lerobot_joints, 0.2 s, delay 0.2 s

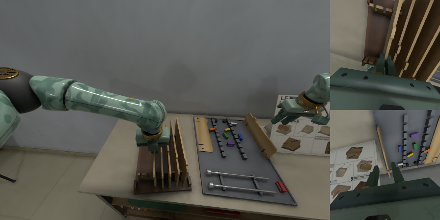R joints 102 72 -92 82 -120 93 -14, 536 -512 979, 22 -1 -97, 8 100 1, 34. L joints 110 18 -110 110 114 -85 119, 429 43 921, 8 1 -100, 6 -100 0, 5. Torso joints 294. Base. Head 0 39. Camera 169 0 1341, 78 0 -63, 0 -100 0
{"right_j1.pos": 101.5, "right_j2.pos": 72.1, "right_j3.pos": -91.7, "right_j4.pos": 81.8, "right_j5.pos": -120.0, "right_j6.pos": 93.4, "right_j7.pos": -13.7, "right_grip.pos": 31, "left_j1.pos": 109.8, "left_j2.pos": 18.3, "left_j3.pos": -110.0, "left_j4.pos": 110.0, "left_j5.pos": 113.7, "left_j6.pos": -84.9, "left_j7.pos": 118.8, "left_grip.pos": 5, "t1.pos": 294.3, "forward.pos": 0.0, "left.pos": 0.0, "turn_left.pos": 0.0, "pan.pos": 0.1, "tilt.pos": 39.0}

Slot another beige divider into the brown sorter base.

{"right_j1.pos": 101.5, "right_j2.pos": 72.2, "right_j3.pos": -91.7, "right_j4.pos": 81.8, "right_j5.pos": -120.0, "right_j6.pos": 93.4, "right_j7.pos": -13.7, "right_grip.pos": 31, "left_j1.pos": 108.5, "left_j2.pos": 18.1, "left_j3.pos": -110.6, "left_j4.pos": 109.8, "left_j5.pos": 111.9, "left_j6.pos": -84.2, "left_j7.pos": 118.9, "left_grip.pos": 0, "t1.pos": 294.4, "forward.pos": 0.1, "left.pos": -0.1, "turn_left.pos": 0.0, "pan.pos": 0.1, "tilt.pos": 39.0}
